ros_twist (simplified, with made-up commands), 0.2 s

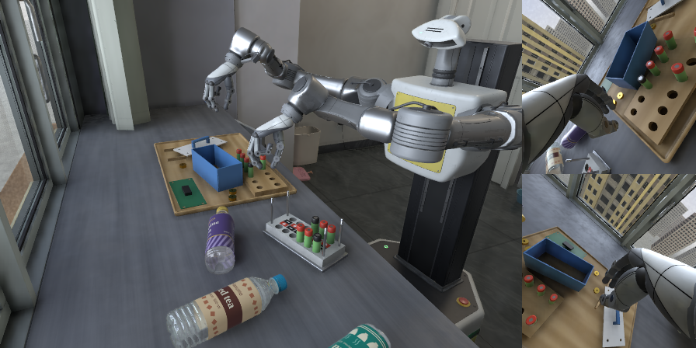R 628 -417 205, 0 0 -100, 100 0 0, 22, tips 15 31 134, 26 69 135, 7 69 135, -11 43 72. L 618 -107 108, 13 18 -97, -87 50 -2, 22, tips 15 -31 134, 26 -69 135, 7 -70 135, -11 -44 71. Base. Camera 1076 702 521, -43 -79 -43, -88 48 0

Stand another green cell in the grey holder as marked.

right_twist: {linear: {x: 0.000, y: 0.000, z: 0.000}, angular: {x: 0.00, y: 0.00, z: 0.00}}
right_gripper: {position: 0.022}
right_thumb: {thumb_x: 0.000, thumb_y: 0.000, thumb_z: 0.000}
right_index: {index_x: 0.000, index_y: 0.000, index_z: 0.000}
right_middle: {middle_x: 0.000, middle_y: 0.000, middle_z: 0.000}
right_ring: {ring_x: 0.000, ring_y: 0.000, ring_z: 0.000}
left_twist: {linear: {x: -0.005, y: -0.228, z: -0.030}, angular: {x: 0.21, y: -0.07, z: -0.66}}
left_gripper: {position: 0.021}
left_thumb: {thumb_x: 0.000, thumb_y: 0.000, thumb_z: 0.000}
left_index: {index_x: 0.000, index_y: 0.000, index_z: 0.000}
left_middle: {middle_x: 0.000, middle_y: 0.000, middle_z: 0.000}
left_ring: {ring_x: 0.000, ring_y: 0.000, ring_z: 0.000}
cmd_vel: {linear: {x: 0.000, y: 0.000}, angular: {z: 0.00}}
